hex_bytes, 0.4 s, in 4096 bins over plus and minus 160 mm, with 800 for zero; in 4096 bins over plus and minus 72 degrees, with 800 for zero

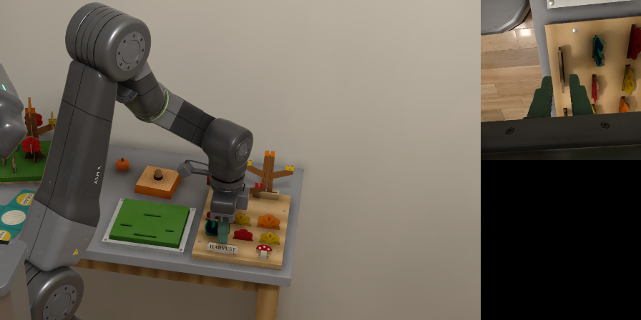R 29 1048 1248, 1 100 0, 13 0 99, 20. Base. Camera 1102, 3 57 82, 100 -6 0

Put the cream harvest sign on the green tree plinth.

812814920800800800D13800800800
